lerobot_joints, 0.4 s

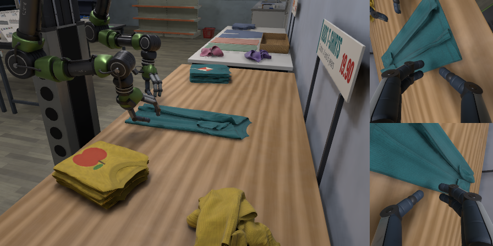R joints -6 -28 126 10 -101 -27, 337 -117 62, 47 48 -74, 69 32 65, 30, tips 0 -24 145, 12 22 147, -12 23 147. L joints -17 -37 130 9 -98 -21, 264 97 56, 40 -49 -77, -68 40 -61, 30, tips 0 24 145, 12 -22 147, -12 -23 146. Torso joints 672. Base. Camera 716 -988 504, -24 86 -45, 96 28 0
{"right_j1.pos": -5.6, "right_j2.pos": -28.0, "right_j3.pos": 125.5, "right_j4.pos": 9.8, "right_j5.pos": -101.1, "right_j6.pos": -26.6, "right_grip.pos": 24, "right_thumb_x.pos": 0.0, "right_thumb_y.pos": -24.1, "right_thumb_z.pos": 145.3, "right_index_x.pos": 11.5, "right_index_y.pos": 22.5, "right_index_z.pos": 146.5, "right_middle_x.pos": -11.5, "right_middle_y.pos": 22.9, "right_middle_z.pos": 146.6, "left_j1.pos": -16.6, "left_j2.pos": -37.0, "left_j3.pos": 129.9, "left_j4.pos": 8.6, "left_j5.pos": -97.9, "left_j6.pos": -21.2, "left_grip.pos": 23, "left_thumb_x.pos": 0.0, "left_thumb_y.pos": 24.0, "left_thumb_z.pos": 145.2, "left_index_x.pos": 11.5, "left_index_y.pos": -22.3, "left_index_z.pos": 146.7, "left_middle_x.pos": -11.5, "left_middle_y.pos": -23.0, "left_middle_z.pos": 146.1, "t1.pos": 672.3, "forward.pos": 0.0, "left.pos": 0.0, "turn_left.pos": 0.0}

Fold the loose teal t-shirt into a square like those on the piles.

{"right_j1.pos": -14.2, "right_j2.pos": -32.5, "right_j3.pos": 128.7, "right_j4.pos": -1.2, "right_j5.pos": -97.9, "right_j6.pos": -36.1, "right_grip.pos": 24, "right_thumb_x.pos": 0.0, "right_thumb_y.pos": -24.4, "right_thumb_z.pos": 145.4, "right_index_x.pos": 11.5, "right_index_y.pos": 22.7, "right_index_z.pos": 146.7, "right_middle_x.pos": -11.5, "right_middle_y.pos": 22.9, "right_middle_z.pos": 147.0, "left_j1.pos": -24.7, "left_j2.pos": -35.8, "left_j3.pos": 130.4, "left_j4.pos": -1.5, "left_j5.pos": -99.4, "left_j6.pos": -30.1, "left_grip.pos": 23, "left_thumb_x.pos": 0.0, "left_thumb_y.pos": 24.3, "left_thumb_z.pos": 145.3, "left_index_x.pos": 11.5, "left_index_y.pos": -21.9, "left_index_z.pos": 146.5, "left_middle_x.pos": -11.5, "left_middle_y.pos": -23.3, "left_middle_z.pos": 146.2, "t1.pos": 672.2, "forward.pos": 0.0, "left.pos": 0.1, "turn_left.pos": 0.0}
